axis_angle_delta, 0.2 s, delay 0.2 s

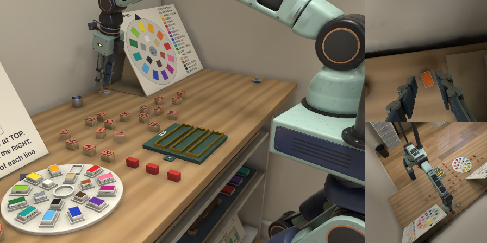R 786 84 53, 31 -2 -95, 30 -95 12, 36. Base. Camera -229 817 435, 61 -69 -40, -75 -66 0

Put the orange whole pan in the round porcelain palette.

position: 0.4 0.1 -1.1; rotation: -0.07 -0.21 -0.97 1.0
base: 0.0 0.0 0.0
